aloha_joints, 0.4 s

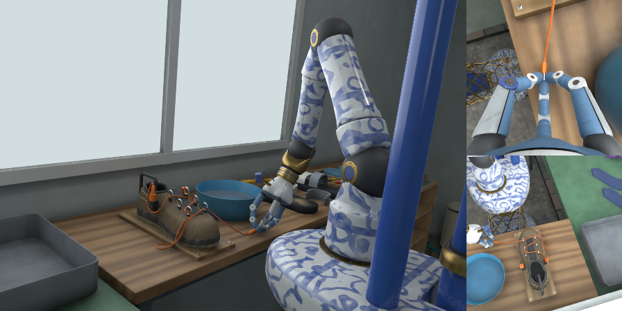R joints 23 30 -10 132 52 43 -35, 371 -56 20, 10 49 -87, 74 -62 -26, 2, tips 0 -11 146, 8 5 145, -6 3 143. Torso joints 499. Base. Camera -271 763 431, 67 -72 -20, -71 -69 9
[0.407, 0.527, -0.169, 2.300, 0.912, 0.754, -0.615, 0.02, 0.000, -0.011, 0.146, 0.008, 0.005, 0.145, -0.006, 0.003, 0.143, 0.499, 0.000, 0.000, 0.000]

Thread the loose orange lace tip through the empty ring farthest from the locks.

[0.407, 0.524, -0.169, 2.302, 0.913, 0.753, -0.615, 0.07, 0.000, -0.016, 0.146, 0.012, 0.007, 0.145, -0.011, 0.005, 0.144, 0.500, 0.000, 0.000, 0.000]
